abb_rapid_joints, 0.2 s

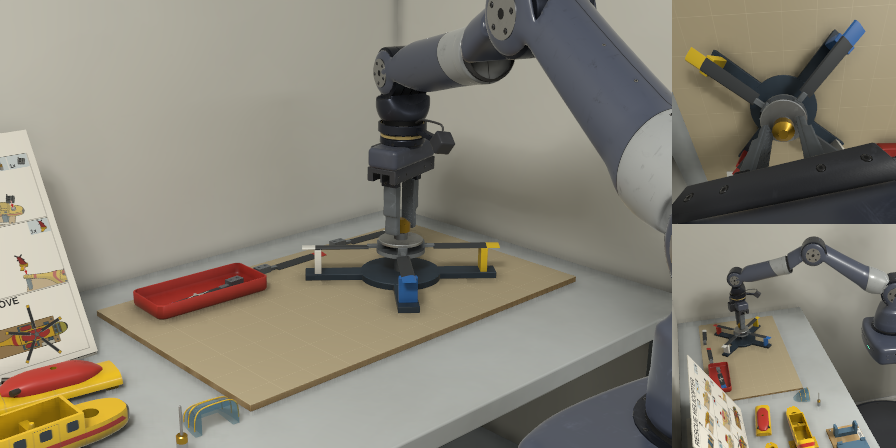R joints 11 68 36 0 76 -32, 696 -120 93, 0 0 -100, -36 93 0, 35. Torso joints 508. Base. Camera -384 719 533, 79 -53 -31, -56 -83 -1
MoveAbsJ [10.7,68.0,35.9,0.1,75.8,-31.6], vmax, fine, tool0;
g_MoveTo 34.6;
Set_torso [507.7];
Set_base [0.0,0.0,0.0];

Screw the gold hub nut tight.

MoveAbsJ [10.8,68.2,35.5,0.2,76.2,-58.7], vmax, fine, tool0;
Set_base [-0.2,-0.1,0.0];
